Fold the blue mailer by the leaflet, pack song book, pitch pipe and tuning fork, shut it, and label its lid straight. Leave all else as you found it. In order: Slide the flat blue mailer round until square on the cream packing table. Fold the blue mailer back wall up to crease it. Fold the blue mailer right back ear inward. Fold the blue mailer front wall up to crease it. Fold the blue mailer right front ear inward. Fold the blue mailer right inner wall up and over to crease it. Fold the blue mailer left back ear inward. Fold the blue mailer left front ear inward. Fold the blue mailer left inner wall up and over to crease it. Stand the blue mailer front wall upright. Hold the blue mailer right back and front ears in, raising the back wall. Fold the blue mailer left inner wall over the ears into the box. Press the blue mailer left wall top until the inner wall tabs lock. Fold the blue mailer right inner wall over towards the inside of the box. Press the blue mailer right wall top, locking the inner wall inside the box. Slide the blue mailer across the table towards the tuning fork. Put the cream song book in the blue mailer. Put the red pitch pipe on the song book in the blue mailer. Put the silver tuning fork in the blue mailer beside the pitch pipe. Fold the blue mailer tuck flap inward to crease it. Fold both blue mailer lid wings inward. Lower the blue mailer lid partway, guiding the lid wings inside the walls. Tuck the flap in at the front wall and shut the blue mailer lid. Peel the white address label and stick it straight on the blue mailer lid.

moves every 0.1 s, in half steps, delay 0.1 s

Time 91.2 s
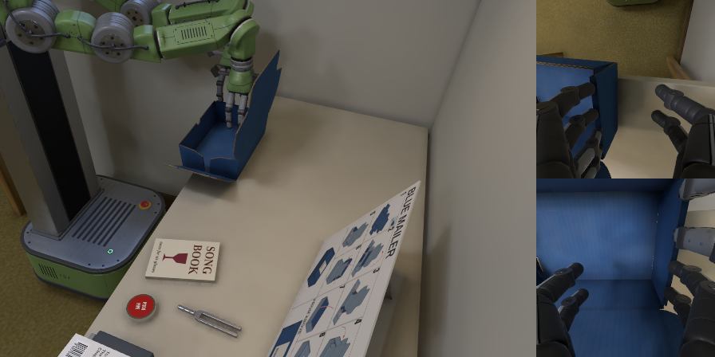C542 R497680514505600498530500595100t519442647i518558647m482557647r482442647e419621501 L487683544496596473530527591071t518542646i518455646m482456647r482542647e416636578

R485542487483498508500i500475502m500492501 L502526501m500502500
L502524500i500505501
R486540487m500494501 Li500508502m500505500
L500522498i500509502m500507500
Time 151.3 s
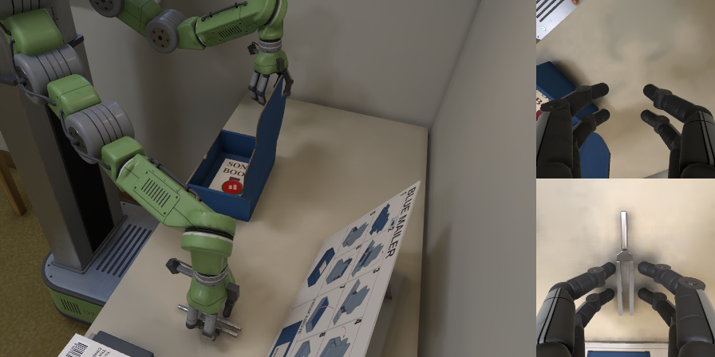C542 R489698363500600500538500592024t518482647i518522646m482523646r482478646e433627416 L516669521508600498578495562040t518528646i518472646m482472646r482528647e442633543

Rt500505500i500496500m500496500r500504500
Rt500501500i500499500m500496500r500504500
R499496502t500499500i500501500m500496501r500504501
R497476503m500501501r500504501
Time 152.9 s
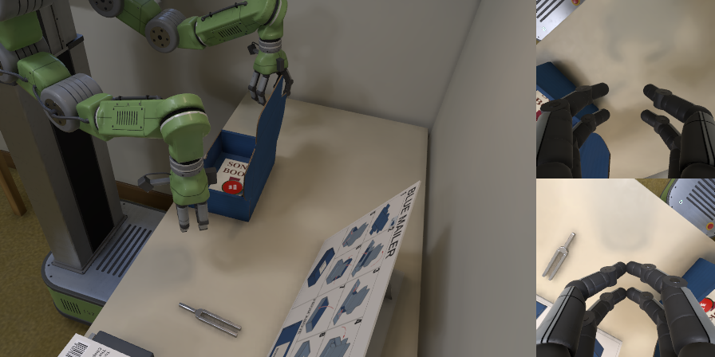C542 R476671404501600499467501594000t518494647i518508648m482507647r482494647e412629442 L516669521508600498578495562040t518528646i518472646m482472646r482528647e442633543

R520504631502466501500t500505498i500494497m500495497r500506497
R528504631502468501500m500495498r500505498
R528502631502470501500i500495497m500496498
R528504631502472501500t500504498r500504498
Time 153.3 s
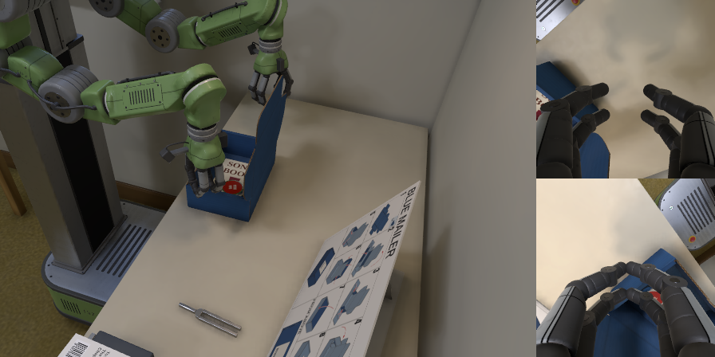C542 R480672431500600499445501583000t518495647i518507647m482507646r482495646e408629450 L516669521508600498578495562040t518528646i518472646m482472646r482528647e442633543

R528502631502472500500t500503498
R529502629502470500500i500495498
R529502629502470500500
R530504631502472500500t500503499
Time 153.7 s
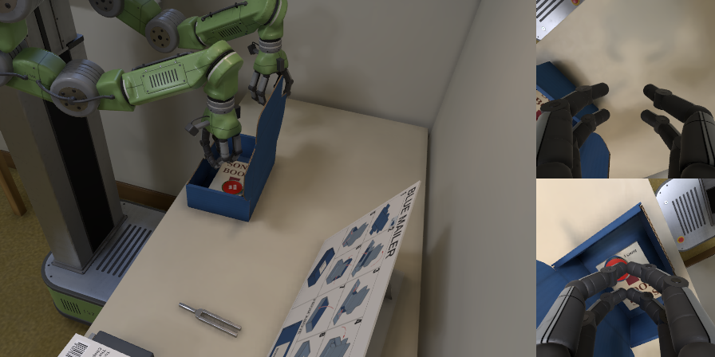C542 R487672457500600499429501571000t518495646i518508647m482507646r482495646e411628455 L516669521508600498578495562040t518528646i518472646m482472646r482528647e442633543

R526504623502474500500
R516500581502482500500
R506498532
hold
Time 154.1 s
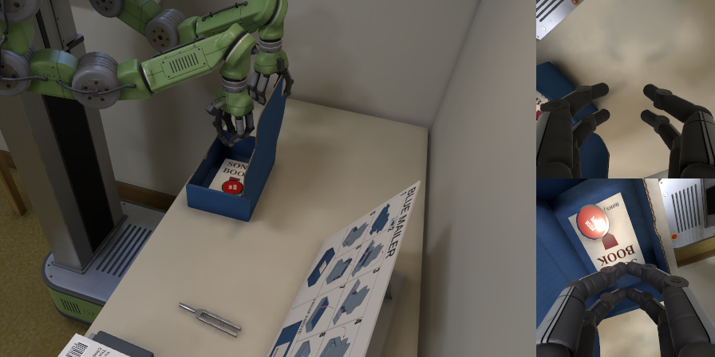C542 R492673477500600499419500559000t518495646i518508647m482507646r482495646e419627461 L517669521508600498578495562040t518528646i518472646m482472646r482528647e442633543

Rr500504498
Ri500496498m500496498
hold
R498500499
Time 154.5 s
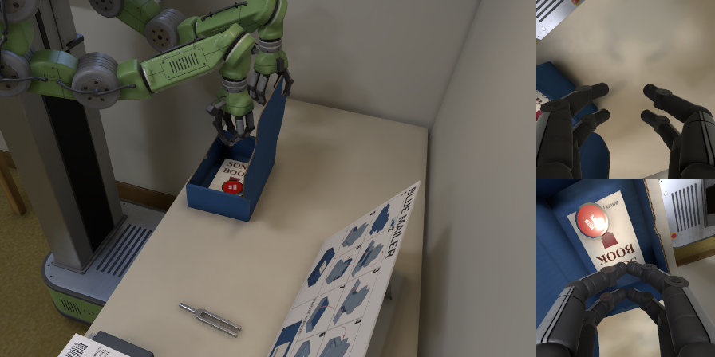C542 R492673477500600500419500559000t518495646i518508647m482507646r482494646e419627461 L516669521508600498578495562040t518528646i518472646m482472646r482528647e442633543

Rt500502498
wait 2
Rt500502499r500503498
hold
R491500471500512500500t500499500i500499499m500499499r500501499
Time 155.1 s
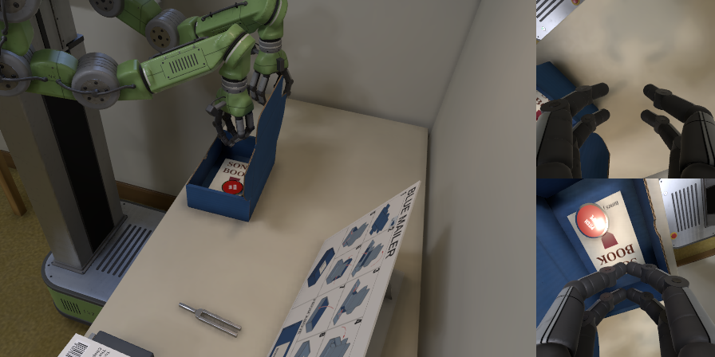C542 R492673477500600500419500559000t518495645i518508646m482507646r482494646e419627461 L516669521508600498578495562040t518528646i518472646m482472646r482528647e442633543

R479498421500532500500t500489501i500509501m500509501r500490501
R469496380500546500500t500479501i500519501m500520501r500479501
R465496366500550500500t500478501i500521501m500522501r500477501
R465496366500552500500t500486500i500515500m500515500r500484500
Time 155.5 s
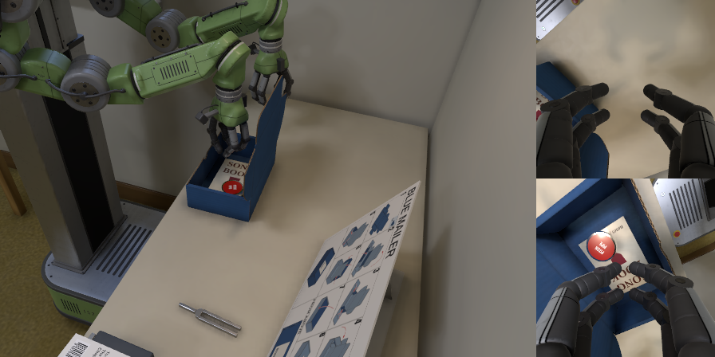C542 R489673463500600500432500573016t518484647i518515647m482515646r482486646e413627457 L517669521508600498578495562040t518528646i518472646m482472646r482528647e442633543

R466496368500554500500
R468496368498554500500r500498500
R468496370498552500500i500501500
R468496368498552500500i500499500
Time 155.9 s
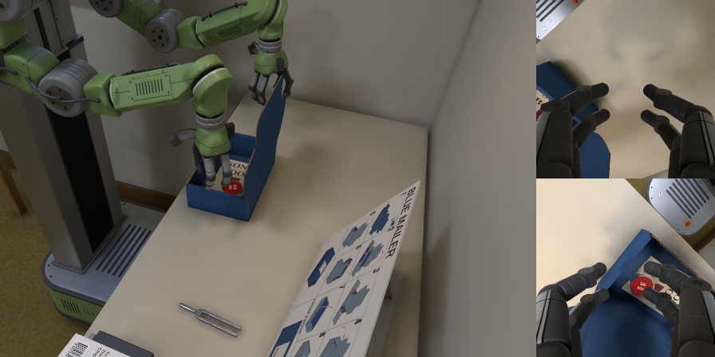C542 R481672436500600501463499593044t518470647i518530647m482530647r482470647e408626451 L516669521508600498578495562040t518528646i518472646m482472646r482528647e442633543

R470498367498552500500t500501500m500499500r500501500
R481498365498552500500
R498500367498550500500
R519502368496548501500
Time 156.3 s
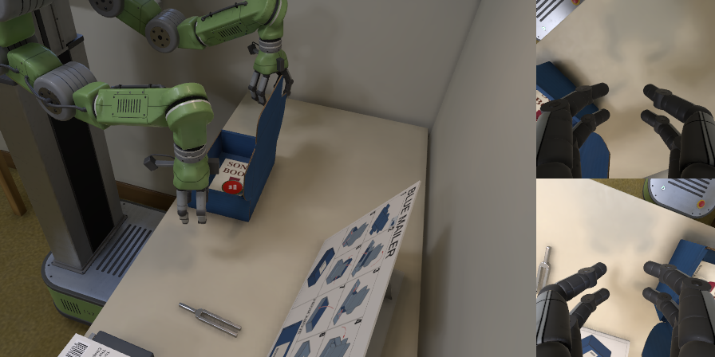C542 R475672409500600501500499600043t518471647i518529647m482529647r482471647e409625445 L516669521508600498578495562040t518528646i518472646m482472646r482528647e442633543

R539504371496544501500
R548508375498540499500
R547514381498536499500
R539524400498526499500
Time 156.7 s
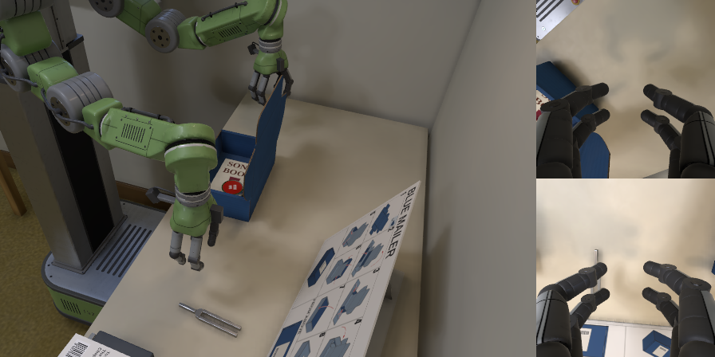C542 R480673385499600501528499596042t518471647i518529647m482529646r482471647e422621429 L516669521508600498578495562040t518528646i518472646m482472646r482528647e442633543

R530538423496514499500
R521538452
R509520479
hold
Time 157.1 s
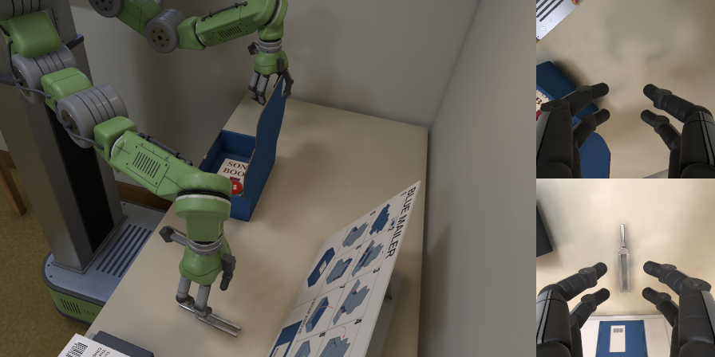C542 R487681365499600501543499590042t518471647i518529647m482529646r482471647e432619417 L516669520508600498578495562040t518528646i518472646m482472646r482528647e442633543

hold
hold
hold
R500500502
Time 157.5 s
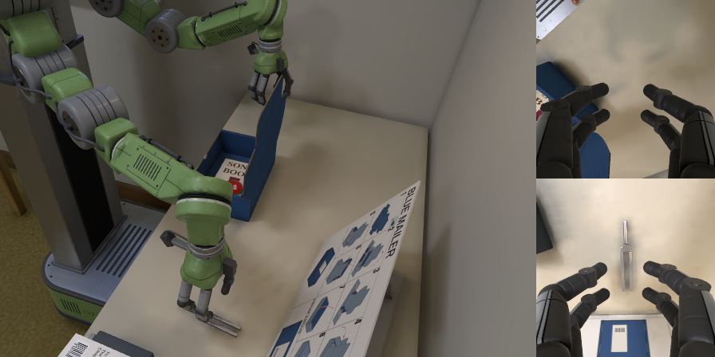C542 R488681364500600500543500591042t518471647i518529647m482529646r482471647e432620417 L516669521508600498578495562040t518528646i518472646m482472646r482528647e442633543

R501498504
hold
hold
R499498502
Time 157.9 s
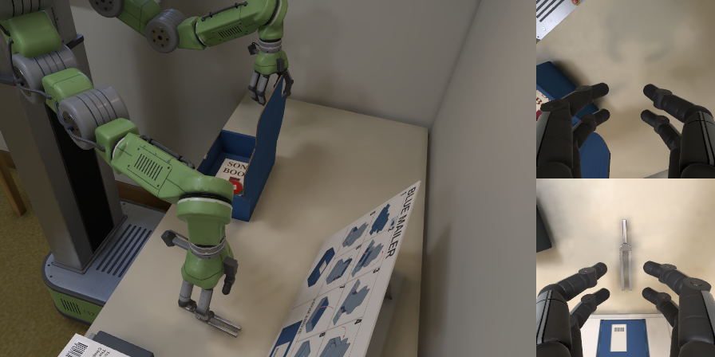C542 R488681364500600500542500591042t518471647i518529647m482529646r482471647e432620417 L516669521508600498578495562040t518528646i518472646m482472646r482528647e442633543

hold
R500504502t500503500i500496500m500497500r500503500
R504532499500498500500t500503499i500494499m500495499r500505499
R506560499t500513497i500480494m500481495r500519495
R504572499t500502500i500497499m500498500r500503500
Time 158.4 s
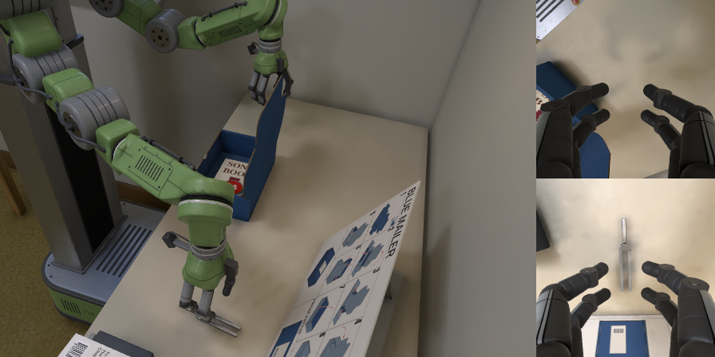C542 R488682364500600500542500591039t518472647i518527647m482528646r482472647e432620417 L516669521508600498578495562040t518528646i518472646m482472646r482528647e442633543

R500566500t500510498i500488497m500487497r500513497
R499550502500500498500t500495502i500509503m500508503r500492503
R499530502m500507502r500493502
R499512502r500491502
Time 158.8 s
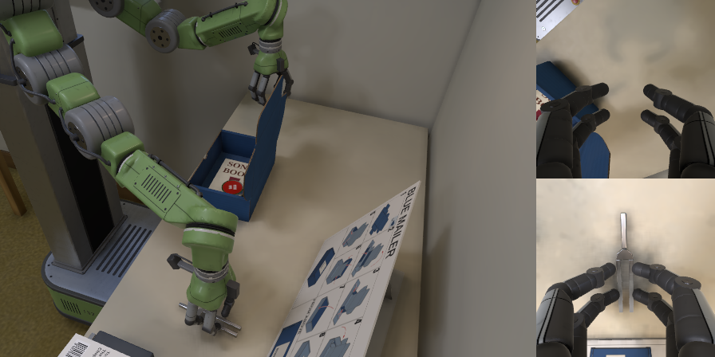C542 R489698364500600500542500591019t518481645i518516644m482516645r482484645e433625416 L517669521508600498578495562040t518528646i518472646m482472646r482528647e442633543

Rr500495501
R497506503m500503501r500496501
Ri500504500r500496500
Rt500502500i500499500m500499500r500501500
R497504503t500505500i500496500m500496500r500504500
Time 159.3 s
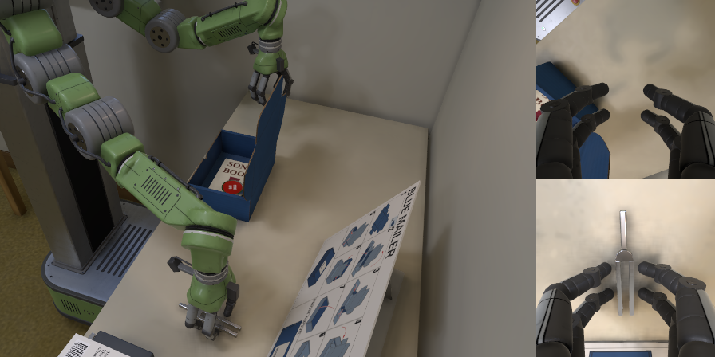C542 R490698364500600500542500591032t518476646i518524646m482524646r482475646e433625416 L516669521508600498578495562040t518528646i518472646m482472646r482528647e442633543

R497502503i500496500
Rt500505500i500496500m500496500r500504500
Rt500505500i500496500m500496500r500504500
Rt500505500m500496500r500504500
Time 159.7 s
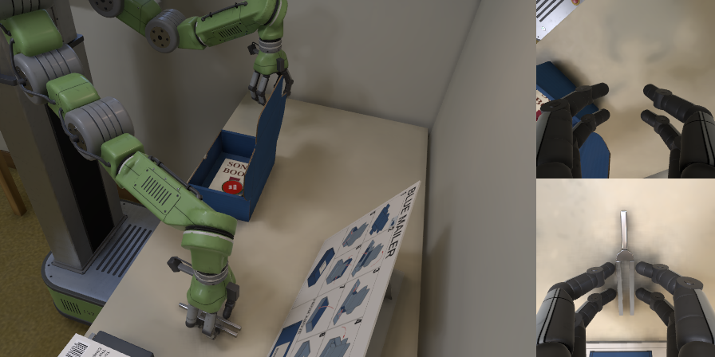C542 R489698363500600500542500591023t518481647i518520646m482520646r482480646e433625416 L516669521508600498578495562040t518528646i518472646m482472646r482528647e442633543

Rt500505500i500496500m500496500r500504500
Rt500500499i500501500m500501500r500504500
Rt500506497i500492497m500492497r500508497
Rt500513495i500483493m500483493r500517493
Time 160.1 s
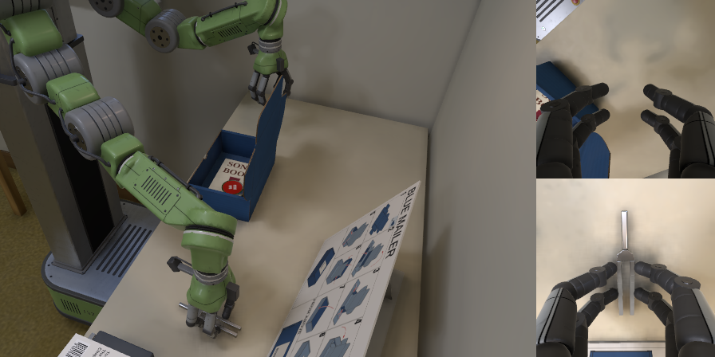C542 R489698363500600500542500591020t518482647i518518646m482518646r482483647e433625416 L516669521508600498578495562040t518528646i518472646m482472646r482528647e442633543

Rt500518493i500475489m500475489r500523489
Ri500476490
R499498502t500516493
R497488503m500477490
R499476502
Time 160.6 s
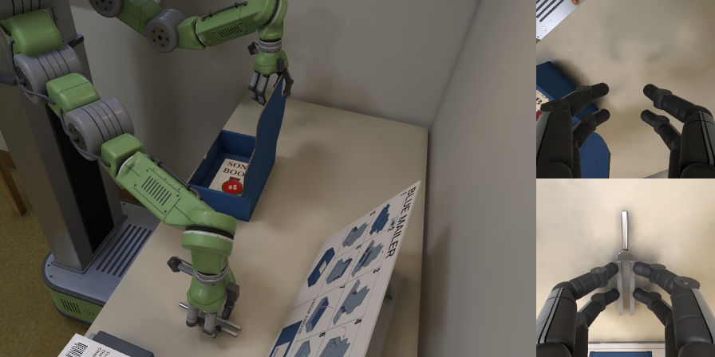C542 R489699364500600500542500591016t518484646i518517646m482516646r482484646e433625416 L516669521508600498578495562040t518528646i518472646m482472646r482528647e442633543

R499468502
R499468502
R499478502
hold
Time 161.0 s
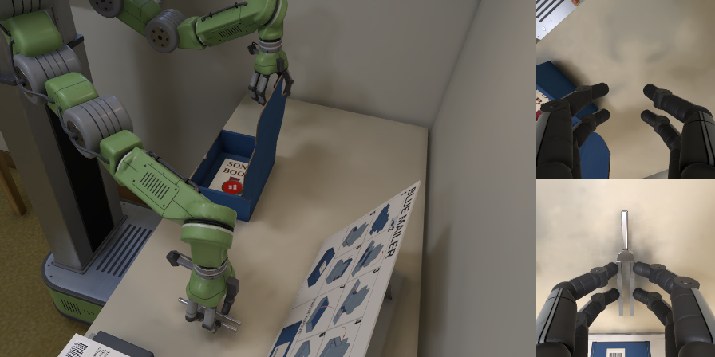C542 R489694364500600500542500591016t518484646i518517646m482516646r482484646e433624416 L516669521508600498578495562040t518528646i518472646m482472646r482528647e442633543

hold
hold
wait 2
R496496501
hold
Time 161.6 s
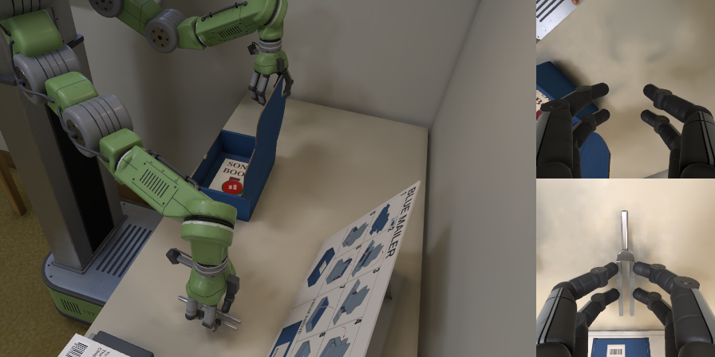C542 R489693364500600500542500591016t518484646i518517646m482516646r482484646e433623416 L516669521508600498578495562040t518528646i518472646m482472646r482528647e442633543

hold
hold
R497444505 Le506508499
R494396510500496500500
R486388534500482500500
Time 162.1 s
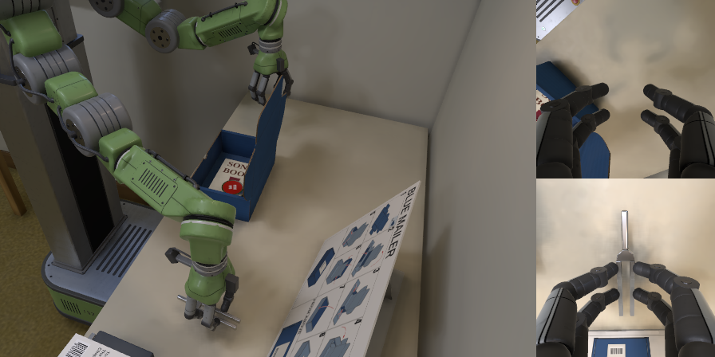C542 R489690364500600500542500591016t518484646i518517646m482516646r482484646e432622417 L516669521508600498578495563040t518528646i518472646m482472646r482528647e442633543

R470422569500464502500
R458456597500446500500
R449480613500436500500
R448492624502430501500
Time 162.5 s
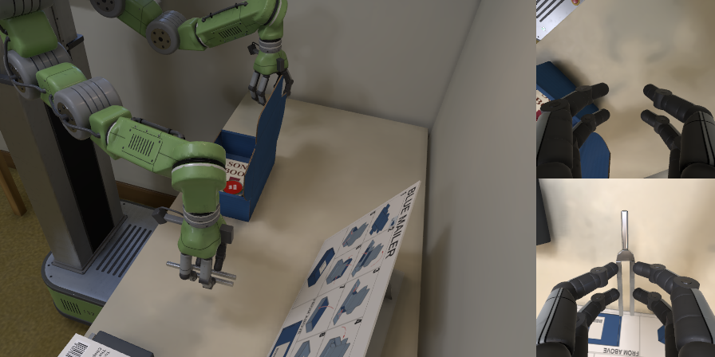C542 R484672375501600499520501598016t518484646i518517646m482516646r482484646e425620426 L516669521508600498578495562040t518528646i518472646m482472646r482528647e442634543

R452494625503432503500
R465496628502438501500
R482498630502446501500
R503500629502456501500
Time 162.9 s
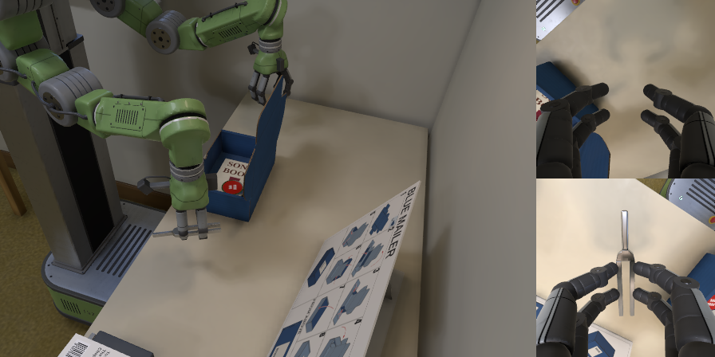C542 R476671401501600499474501596016t518484646i518517646m482516646r482484646e411625442 L516669521508600498578495562040t518528646i518472646m482472646r482528647e442634543

R517502630500464502500
R526502632502468501500
R530502631502470501500
R530502631502470501500
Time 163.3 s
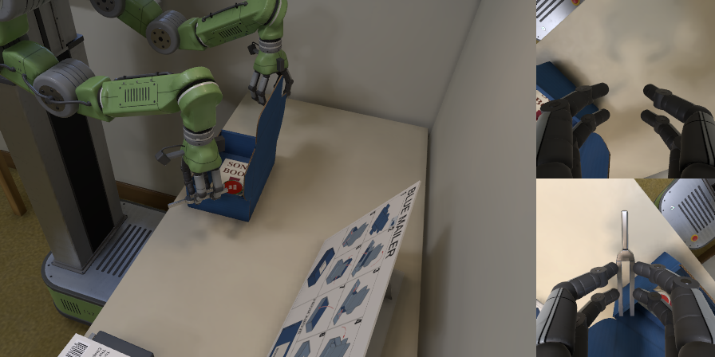C542 R479672427500600499448501586016t518484646i518517646m482516646r482484646e407625450 L516669521508600498578495562040t518528646i518472646m482472646r482528647e442634543

R530502631502470500500
R528502631502470500500
R527500629502470500500
R527500629502470500500
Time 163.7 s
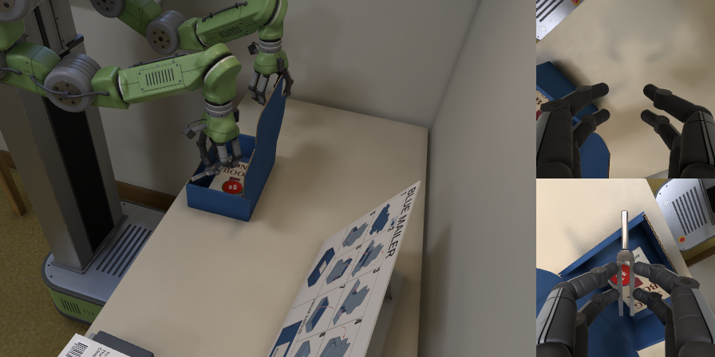C542 R485672450500600499433501575016t518484646i518517646m482516646r482484646e410624455 L516669521508600498578495562040t518528646i518472646m482472646r482528647e442634543

R528500623502472500500
R518500580502482500500
hold
R497498505
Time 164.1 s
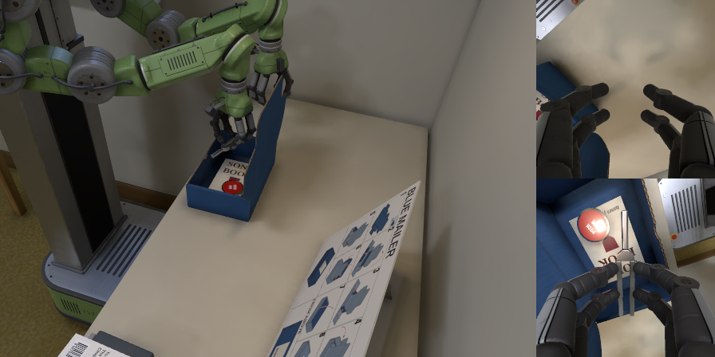C542 R492673476499600499419500559016t518484646i518517646m482516646r482484646e418623461 L517669521508600498578495562040t518528646i518472646m482472646r482528647e442634543

hold
R500502498
R509530496
R517558496
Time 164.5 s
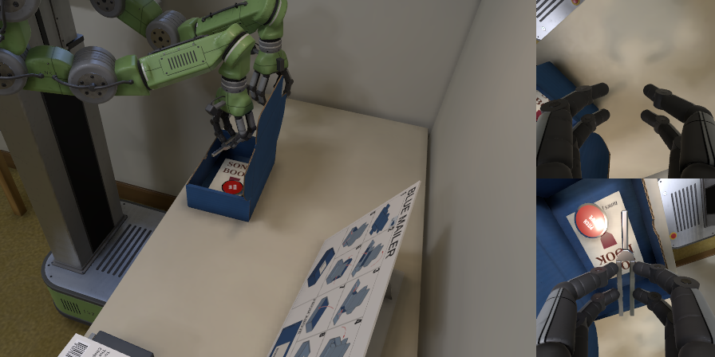C542 R492673477500600500419500559016t518484646i518517646m482516646r482484646e418623461 L516669521508600498578495562040t518528646i518472646m482472646r482528647e442634543

R514570497
R506566499
R498556500501498498500
R496548499
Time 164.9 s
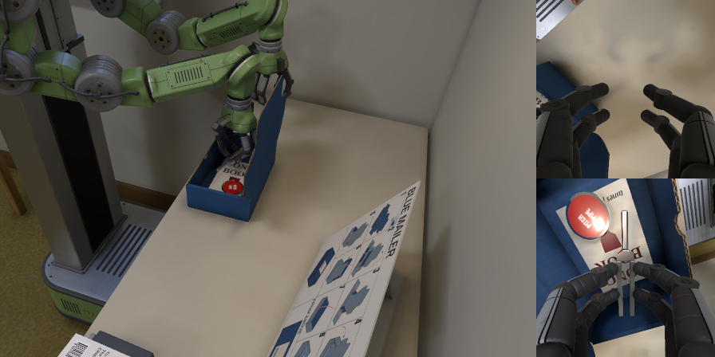C542 R495686476499600500419500559016t518484646i518517646m482516646r482484646e420629461 L517669521508600498578495562040t518528646i518472646m482472646r482528647e442634543

R496536499
R498524500
R500512500
hold
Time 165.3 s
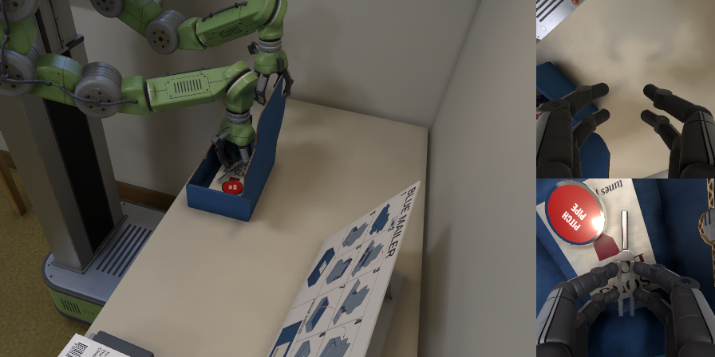C542 R495694476500600500419500558016t518484646i518517646m482516646r482484646e419633460 L516669521508600498578495562040t518528646i518472646m482472646r482528647e442634543

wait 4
R498498499
hold
hold
hold
Rt500508497i500488495m500488496r500512496
Rt500501500i500499500m500499500r500501500
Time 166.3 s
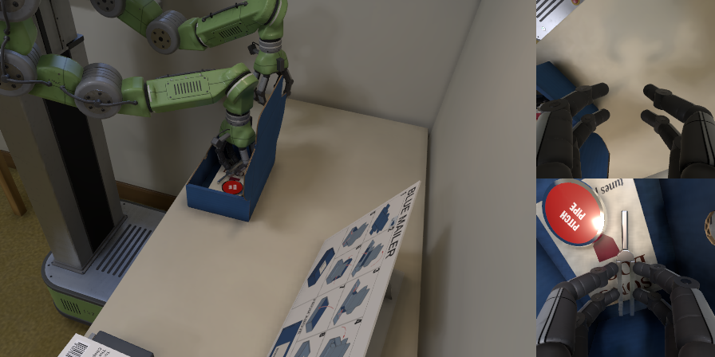C542 R495695476500600500419500558017t518484646i518517646m482517646r482484646e419633460 L516669521508600498578495562040t518528646i518472646m482472646r482528647e442634543

Rt500499500i500501500m500501500r500499500
Rt500499500i500501500m500501500r500499500
Rt500498500i500501500m500501500r500498500
Rt500498500i500502500m500502500r500498500
Rt500491500i500509500m500509500r500491500
Rt500491500i500508500
Rr500493500
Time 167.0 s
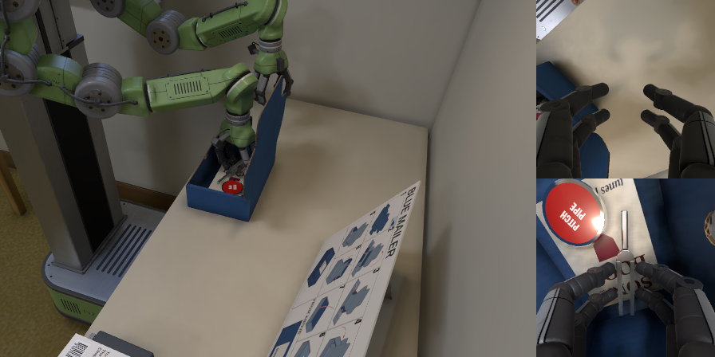C542 R495695476500600500419500558024t518481646i518520646m482520646r482481646e419633460 L516669521508600498578495562040t518528646i518472646m482472646r482528647e442634543

Ri500503500
hold
hold
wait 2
R498488499
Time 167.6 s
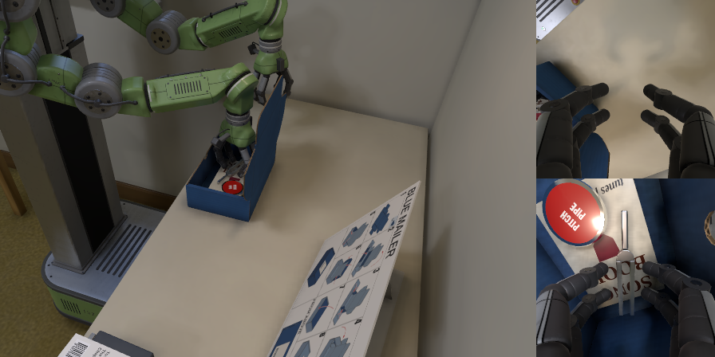C542 R495695476500600500419500558040t518472647i518528646m482528646r482472646e419633460 L516669521508600498578495562040t518528646i518472646m482472646r482528647e442634543

R498466499
R498440500
R496418501
R488408503
